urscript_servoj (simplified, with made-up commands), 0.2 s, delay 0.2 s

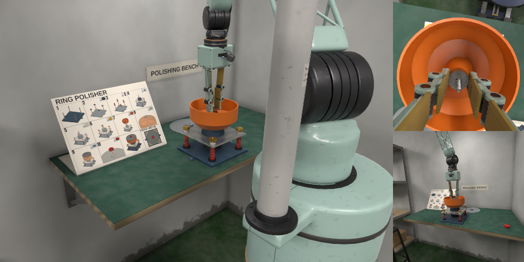R joints 26 35 121 0 24 153, 611 -280 211, 0 0 -100, -3 100 0, 34. Torso joints 227. Base. Camera -265 608 625, 68 -62 -39, -67 -74 1
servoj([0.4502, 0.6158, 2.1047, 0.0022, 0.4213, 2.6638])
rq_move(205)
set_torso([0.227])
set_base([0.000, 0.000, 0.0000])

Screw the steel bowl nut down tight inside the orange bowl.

servoj([0.4505, 0.6142, 2.1033, 0.0016, 0.4249, 2.6245])
rq_move(190)
